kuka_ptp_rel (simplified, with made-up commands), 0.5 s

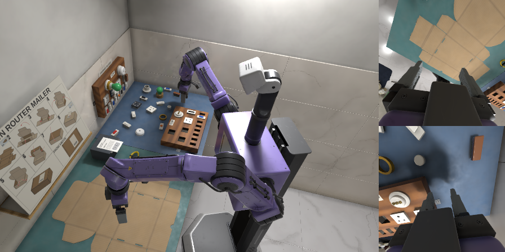R joints 147 38 -70 95 42 -51 -55, 180 -697 75, 0 1 -100, -46 -89 0, 42. L joints 148 2 19 80 12 -83 44, 554 140 273, 0 0 -100, 0 -100 0, 94. Torso joints 723. Base. Camera 473 655 1162, -18 -70 -69, -98 18 7

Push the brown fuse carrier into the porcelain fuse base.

R: PTP_REL {A1 -10.39, A2 17.82, A3 9.39, A4 -36.15, A5 -1.05, A6 -18.75, A7 18.31}
